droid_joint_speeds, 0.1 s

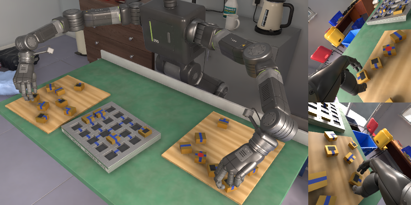R joints 97 35 -90 55 107 -55 -30, 694 -221 39, 0 0 -100, 71 70 0, 44, tips 14 17 125, 24 77 125, 6 76 125, -10 41 66, -21 39 60. L joints -64 111 51 38 148 -65 -72, 511 650 38, 0 0 -100, -90 45 0, 44, tips 15 -17 124, 24 -76 126, 6 -76 125, -10 -40 66, -21 -39 59. Torso joints 183. Base. Camera 1071 874 704, -59 -57 -57, -69 72 0

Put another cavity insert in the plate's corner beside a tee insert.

[-0.05, -0.02, 0.02, -0.04, 0.00, 0.02, -0.04, 0.54, 0.000, 0.000, 0.000, 0.000, 0.000, 0.000, 0.000, 0.000, 0.000, 0.000, 0.000, 0.000, 0.000, 0.000, 0.000, -0.05, -0.01, 0.01, 0.01, 0.03, 0.04, -0.03, 0.54, 0.000, 0.000, 0.000, 0.000, 0.000, 0.000, 0.000, 0.000, 0.000, 0.000, 0.000, 0.000, 0.000, 0.000, 0.000, 0.000, 0.000, 0.000, 0.00]
